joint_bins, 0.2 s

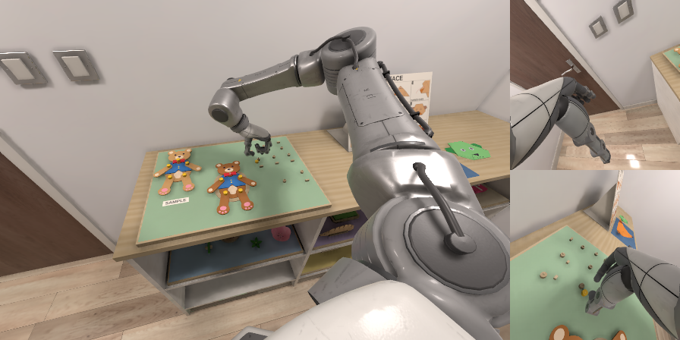R joints 96 64 -106 86 -91 99 -32, 588 -386 61, 0 0 -100, -38 -93 0, 10, tips 17 32 122, 18 70 124, 7 47 81, -11 43 71. L joints 58 78 -14 122 81 -103 51, 564 369 335, 0 0 -100, -100 0 0, 104, tips 9 10 133, 25 -112 135, 6 -113 135, -11 -113 131. Torso joints 594. Base. Head -35 42. Camera 123 -47 500, 61 -43 -67, -57 -82 0

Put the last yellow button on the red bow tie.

125 126 127 127 127 125 130 12 128 129 128 128 127 127 128 128 126 128 128 127 128 128 128 128 128 128 128 255 128 128 128 128 128 128 128 128 128 128 128 128 128 128 128 128 128 128
